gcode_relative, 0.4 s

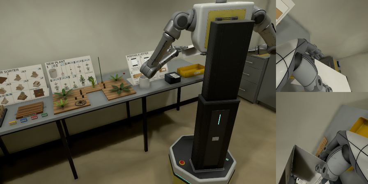R 527 -100 1039, -2 100 2, 92 2 -39, 0, tips 16 34 132, 24 48 134, 6 46 131, -11 52 131. L 509 73 1090, 15 -99 6, -93 -12 34, 84, tips 11 -1 134, 25 -101 136, 7 -101 135, -11 -102 132. Base. Camera -1135 553 1530, 88 -2 -47, -5 -100 -5

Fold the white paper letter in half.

T1 G91 G1 X-0.4 Y-0.2 Z0.2 A0.0 B0.0 C0.0 S0.5
T1 M100 (index) -1.6 -4.4 -2.1
T2 G91 G1 X-1.1 Y-0.1 Z-4.6 A-2.8 B-1.0 C1.6 S69.2
T2 M100 (thumb) 0.8 -5.6 0.0
T2 M100 (index) 0.0 4.6 0.0
T2 M100 (middle) 0.0 5.6 0.0
T2 M100 (ring) 0.0 4.6 0.0
